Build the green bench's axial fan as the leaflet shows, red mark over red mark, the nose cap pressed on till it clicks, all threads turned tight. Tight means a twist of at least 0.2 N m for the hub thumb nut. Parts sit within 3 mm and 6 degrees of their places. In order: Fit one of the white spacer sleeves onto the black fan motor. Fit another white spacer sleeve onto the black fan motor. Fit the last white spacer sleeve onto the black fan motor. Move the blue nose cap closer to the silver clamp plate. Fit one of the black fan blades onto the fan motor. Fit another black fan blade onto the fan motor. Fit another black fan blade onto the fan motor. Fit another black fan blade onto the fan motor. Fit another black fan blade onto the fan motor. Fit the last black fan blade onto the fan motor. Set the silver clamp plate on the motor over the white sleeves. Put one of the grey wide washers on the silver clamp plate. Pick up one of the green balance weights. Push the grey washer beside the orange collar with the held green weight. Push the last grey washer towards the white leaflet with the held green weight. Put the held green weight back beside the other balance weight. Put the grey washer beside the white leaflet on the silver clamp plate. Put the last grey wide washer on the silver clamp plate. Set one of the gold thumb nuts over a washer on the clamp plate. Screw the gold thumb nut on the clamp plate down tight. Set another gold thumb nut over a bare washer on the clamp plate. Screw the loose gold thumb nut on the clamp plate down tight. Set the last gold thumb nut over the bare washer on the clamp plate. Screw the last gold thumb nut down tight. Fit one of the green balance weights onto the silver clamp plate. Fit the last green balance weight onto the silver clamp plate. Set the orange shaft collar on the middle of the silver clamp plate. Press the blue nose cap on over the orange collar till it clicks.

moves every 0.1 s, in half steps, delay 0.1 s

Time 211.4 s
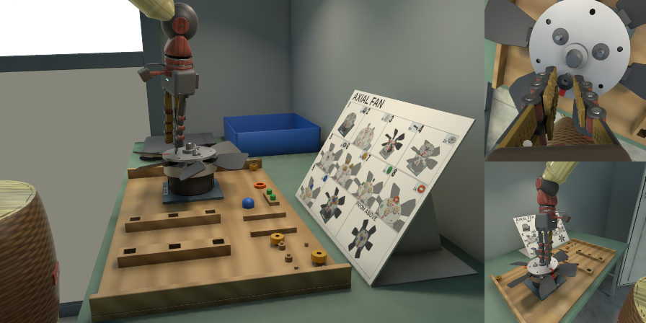C516 R456558503488597519551522417020e383431458

R498500498
R500502498
R500504498
R498504498
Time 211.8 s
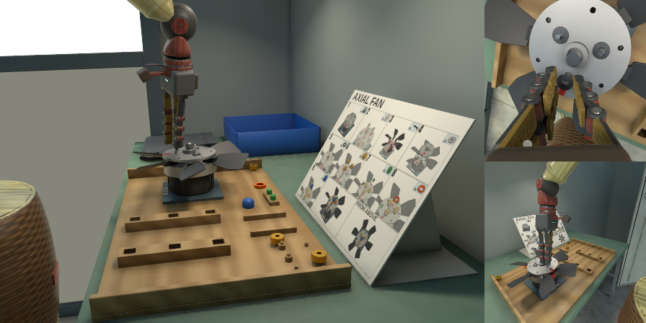C516 R456559503488597519551522417020e384432459

hold
hold
hold
R500498498
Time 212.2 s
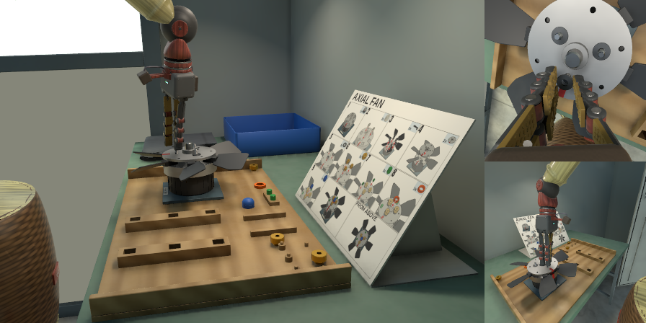C516 R456560503488597519551522417020e384432459

hold
R500500498
hold
R498500496
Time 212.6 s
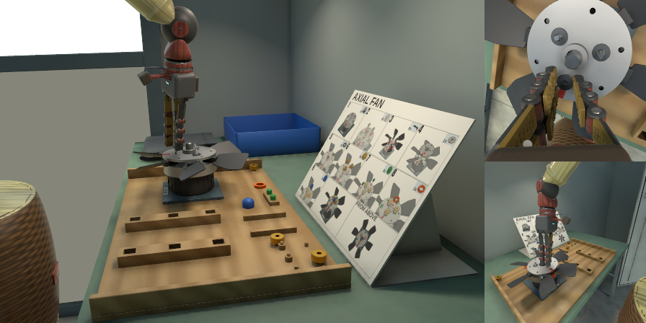C516 R456561503488597519551522417020e385432459

R498500496
R498500498
R498500498
hold
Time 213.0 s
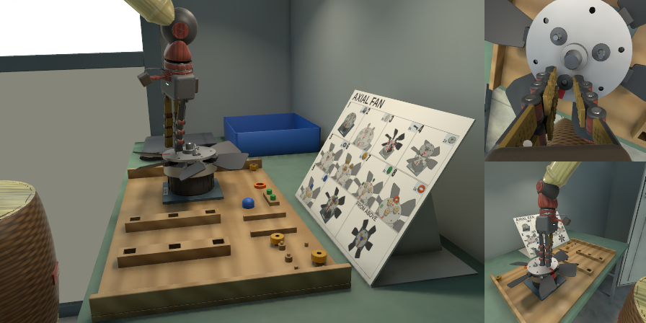C516 R456561503488597519551522417020e385432459

hold
hold
R500500498
R500502498
R498504498
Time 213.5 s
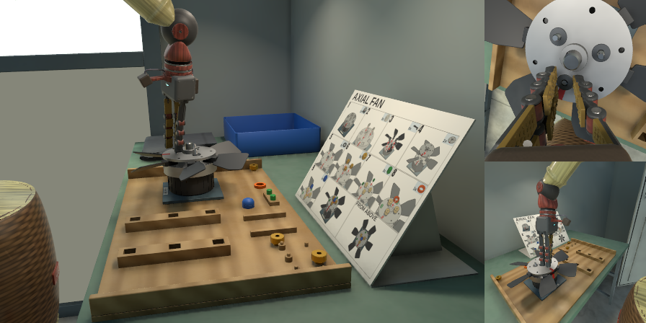C516 R456562503488597519551522417020e385432459

R498504498500500500506
hold
hold
hold
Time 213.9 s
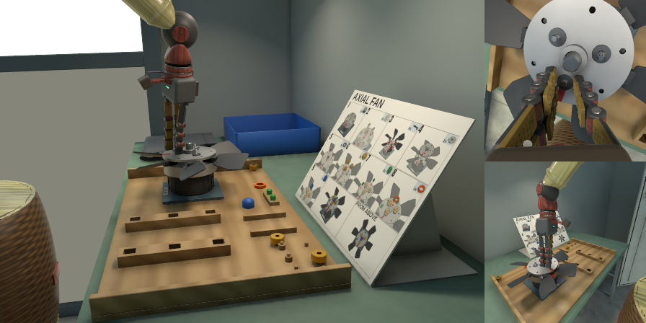C516 R456563503488597519551522417020e386433459

hold
hold
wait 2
R498478496
R502458494500500500510
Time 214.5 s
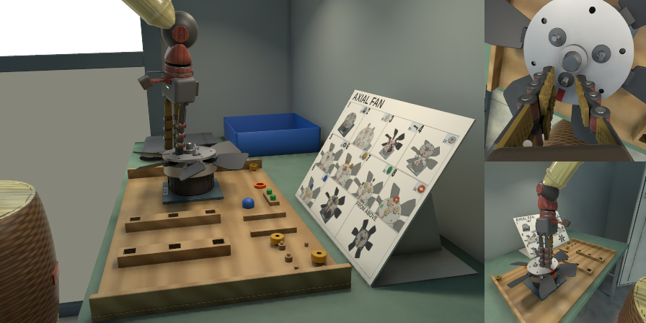C516 R456563503488597519551522417026e386433459

R513446479500494498500
R527452460498488498500
R544478439498482498500
R559504424496476498500
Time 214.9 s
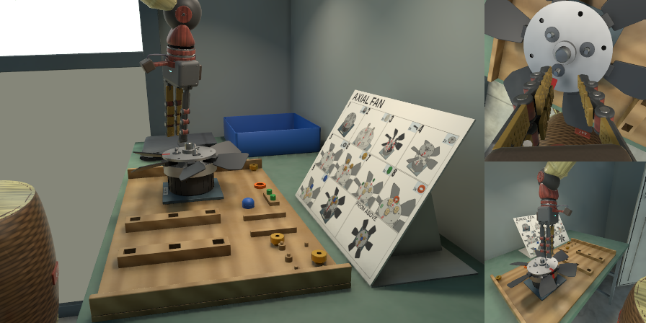C516 R460553497488598517556521420036e383430457

R564516415494470496500
R564516415494468494500
R562514415495466492500
R562514415495466492500
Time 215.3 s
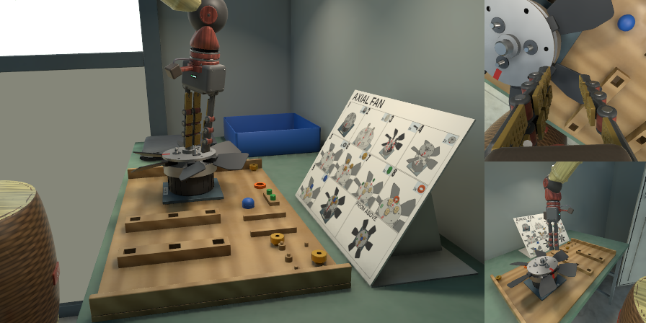C516 R476557478488599511575516436036e395435453

R562518415493464492500
R562522415493464490500
R562526417495464490500
R560528418495464490500
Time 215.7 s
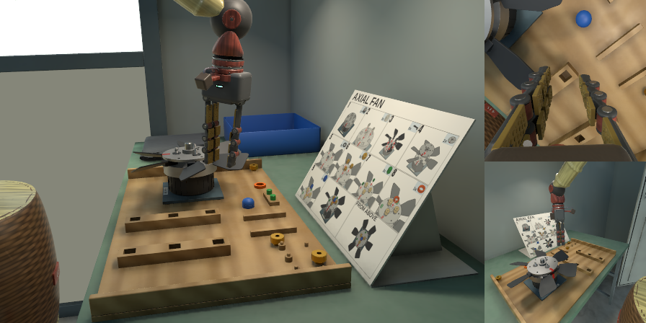C516 R488561462490599505589511455036e403438450

R561532420495464490500
R561532420497464490500
R561534422497468492500
R561534422497470492500
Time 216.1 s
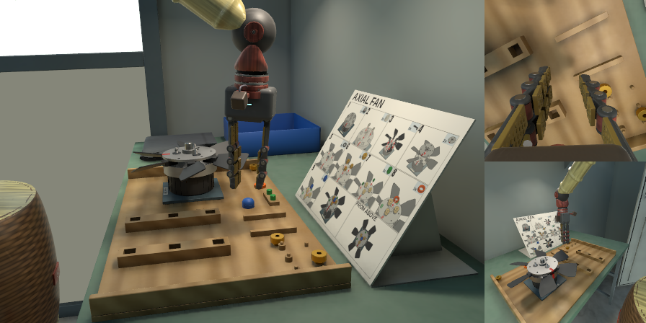C516 R503569442495600501598505482036e415447443

R557536428497472492500
R550538436499478492500
R529538460500486494500
R511534485
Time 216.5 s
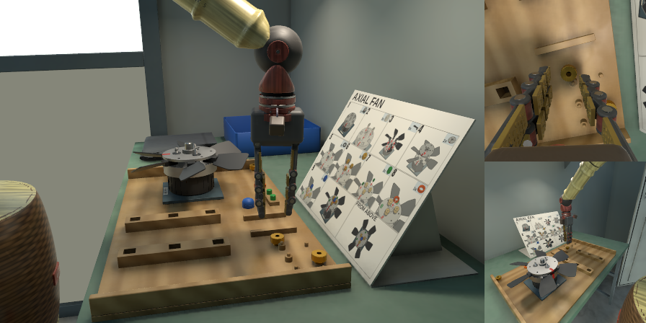C516 R513577429499600501600502498036e423453438

R502520500498498496500
hold
hold
hold
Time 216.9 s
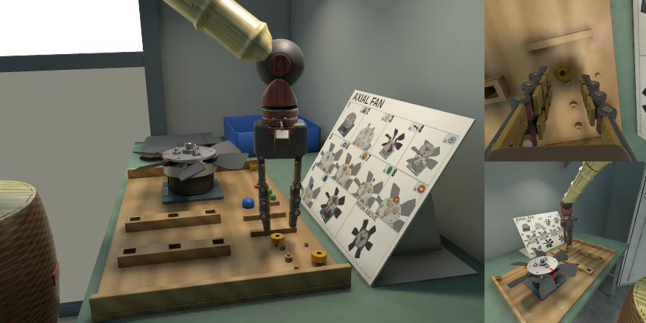C516 R514581428500600500600500499036e425456437

hold
hold
R496496504
hold
hold
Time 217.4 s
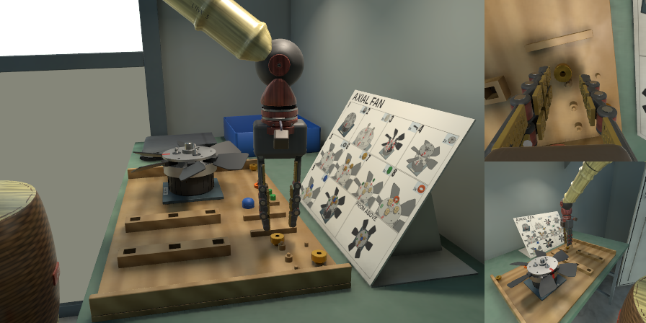C516 R514581429500600500600500499036e425455437

R498498502
hold
hold
R496514500500496500500
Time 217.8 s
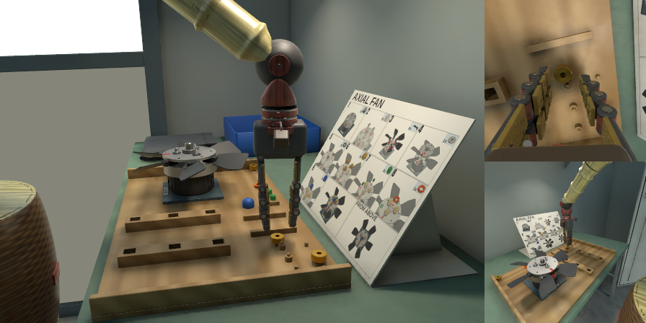C516 R514581429500600500600500499036e425455438

R494530502500492500500
R494538502
R496530502
R496514500
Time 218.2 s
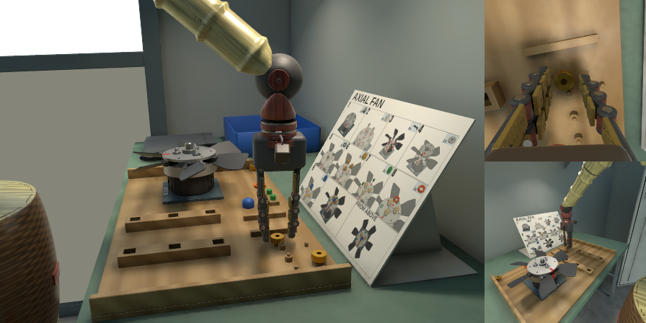C516 R513588429500600500600500503036e427458437

R498500500
hold
R498496500500500500484
hold
hold
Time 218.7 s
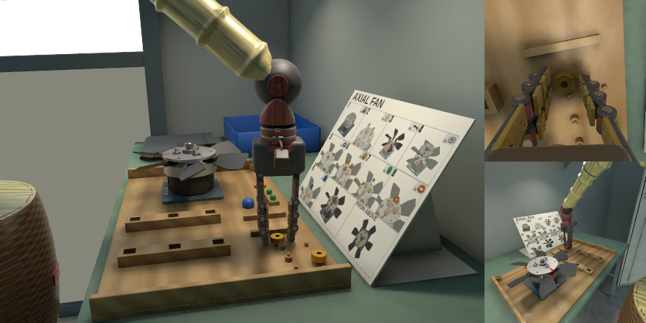C516 R513589429500600500600500503036e428459437

hold
hold
hold
hold
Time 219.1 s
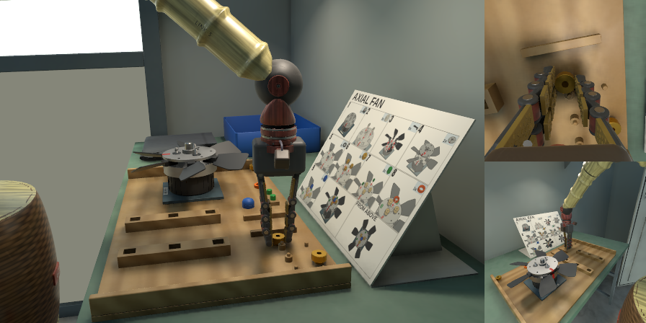C516 R513589429500600500600500503024e428459437

hold
R498496502500500500495
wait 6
R498476500
R496454502
R487434519500502498500
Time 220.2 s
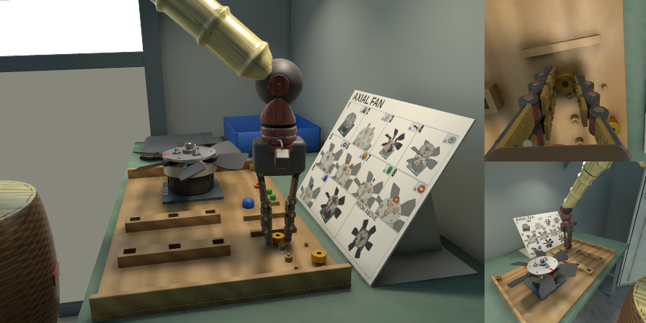C516 R514587429500600500600500503024e426457438

R475430538500504500500
R462438563500506500500
R454452581500508502500
R448460590500510502500
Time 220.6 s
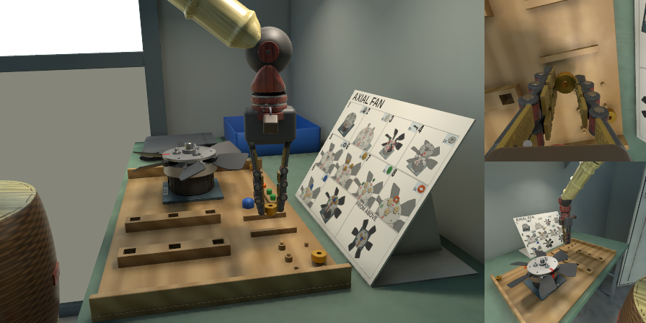C516 R509575437501600500600499500024e419450441

R448460590500510502500
R446460588500510500500
R448458588502510500500
R448458588502512502500
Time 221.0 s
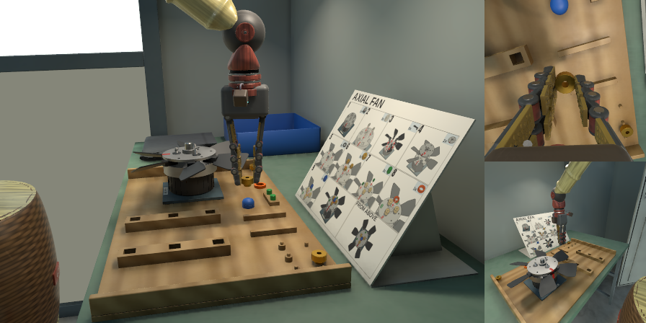C516 R498567456501600499600499493024e408442450

R448460588502512502500
R448464588500512502500
R448468590500512502500
R448470590502510502500
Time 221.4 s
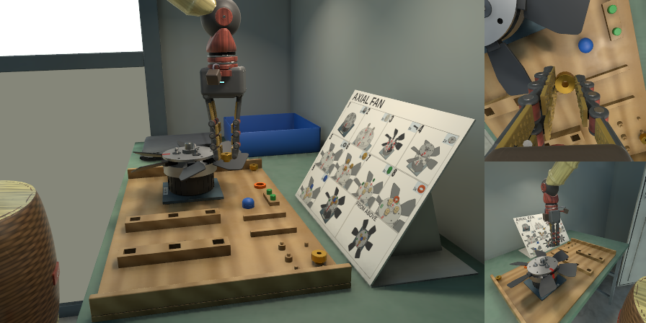C516 R487559476501600499599499484024e398436456

R448472590502510500500
R446474590502510500500
R446478590502510502500
R450486586502508502500
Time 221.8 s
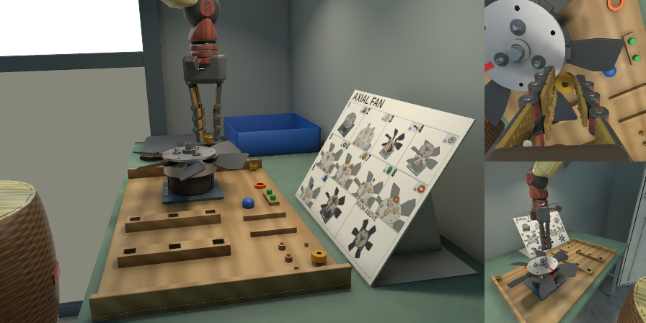C516 R474553498501600499597499475024e388433463

R455494579502508502500
R468510554
R484522525502502500500
R494518504
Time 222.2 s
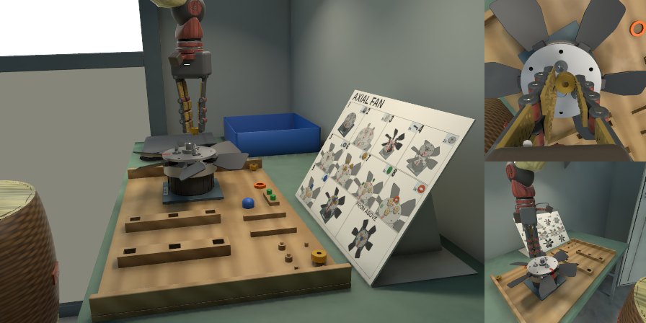C516 R466554513500600500596500471024e387433467

R498504498
R498496498500500500500
hold
hold
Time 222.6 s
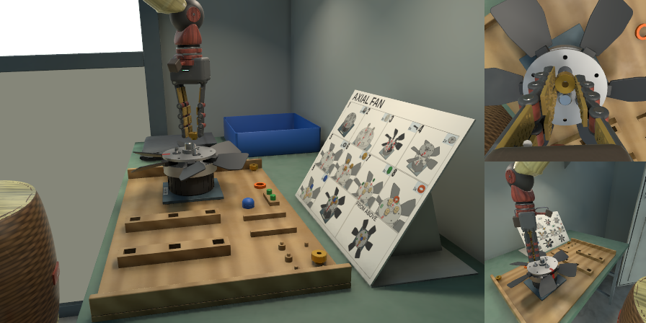C516 R466555513500600500596500471024e387433467

R500502498
R500506498
R498508498
R498508498
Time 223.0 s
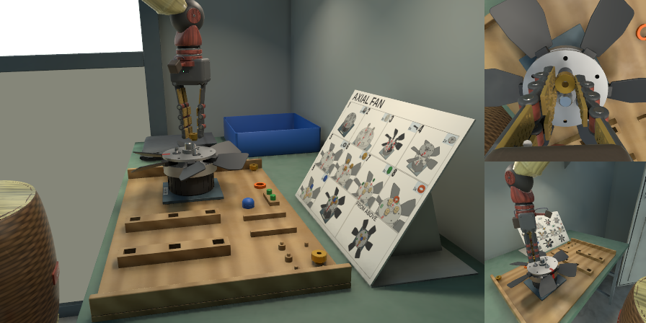C516 R466556514500600500596500471024e388434468

R498508498
R498508498
R498508496
R498514496
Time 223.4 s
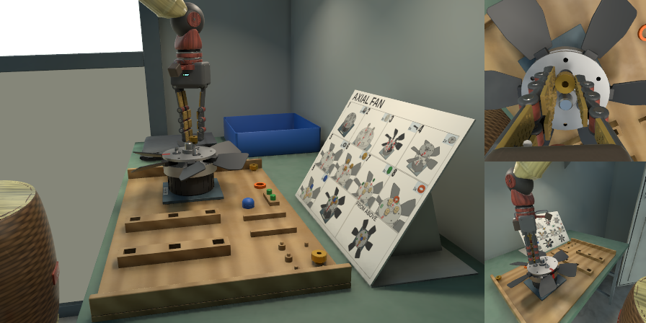C516 R466558514500600500596500471024e388434468

R500496498
hold
hold
R496496496
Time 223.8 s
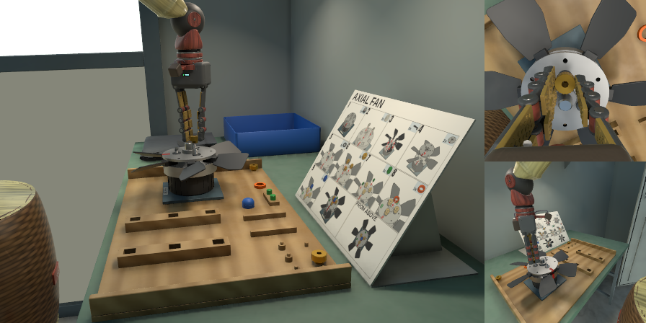C516 R466558514500600500596500471024e389435468

hold
hold
R500496496
R500496494
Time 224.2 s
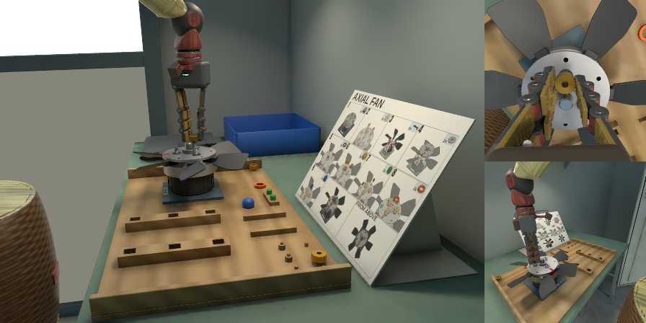C516 R466558514500600500596500471024e388434468

R498498494
R498504496
R498508498
R498508498
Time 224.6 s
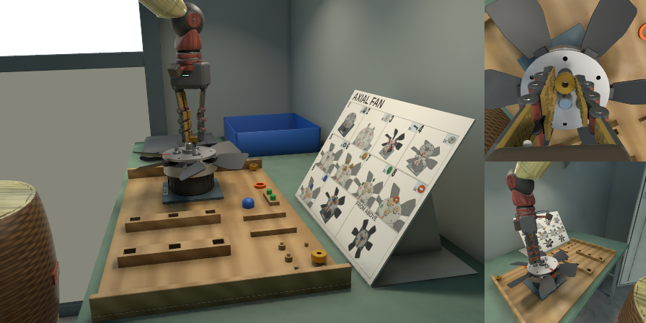C516 R466559513500600500596500471024e388434468

R498506498
R498504496
hold
hold
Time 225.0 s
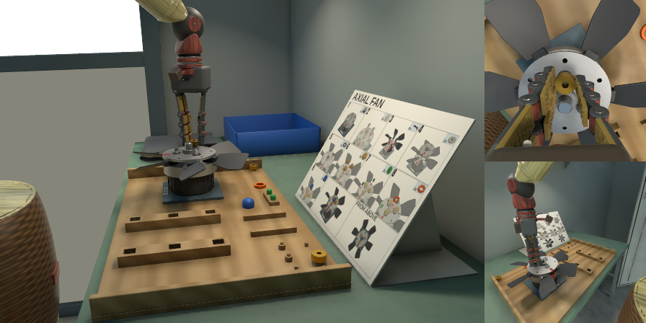C516 R466561513500600500596500471024e389435468

R498498498500520500500
R498498498500536500510
R498498498500526500505
hold
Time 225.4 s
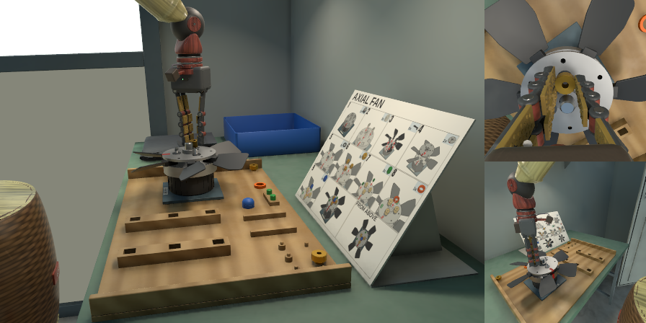C516 R466561513500600500591500458024e389435468

hold
hold
hold
R498496496
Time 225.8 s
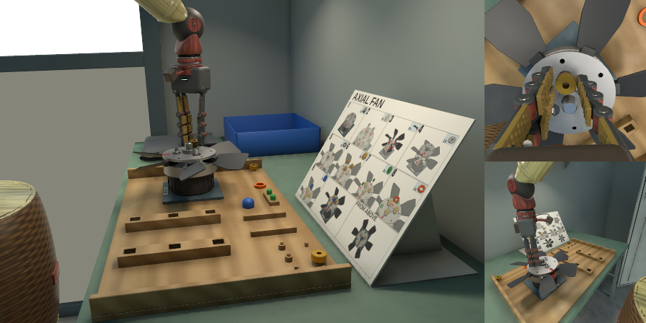C516 R466561513500600500589500455029e389435468

R493496488
R491496483
R497496484
R505496492
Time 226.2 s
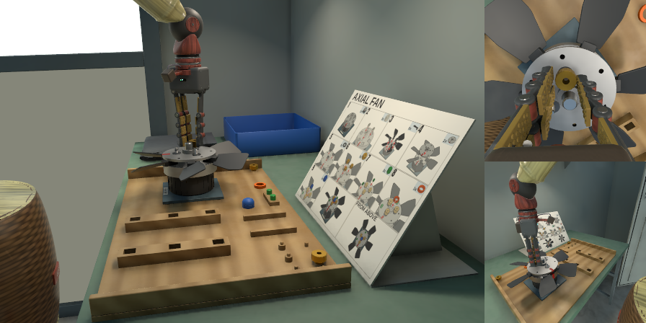C516 R465561512500600500589500455029e388435467

R513496509
R516496525
R520496533
R516498529
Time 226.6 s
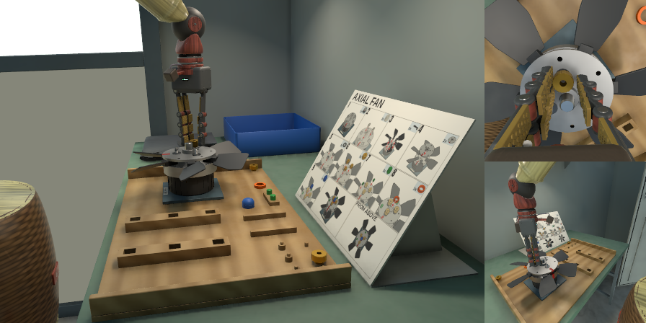C516 R467561514500600500589500455029e391436470

R499496514
R482496495
R475496482
R480494477
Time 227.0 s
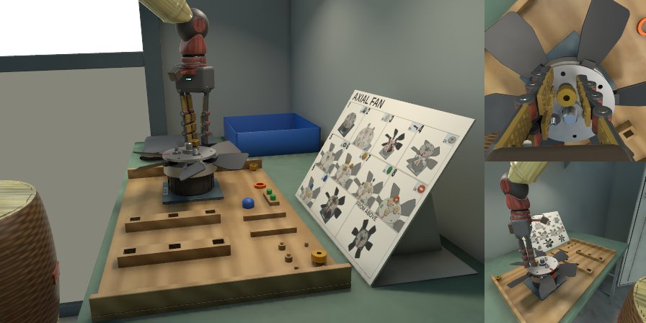C516 R467561517500600500589500455029e391436470

R480496475
R480496475
R492496478
R507498485
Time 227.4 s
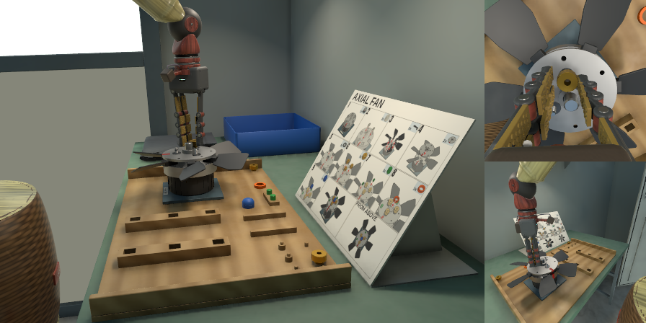C516 R465561512501600500589499455030e387434467

R518498505
R520498525
R520498533
R516498529
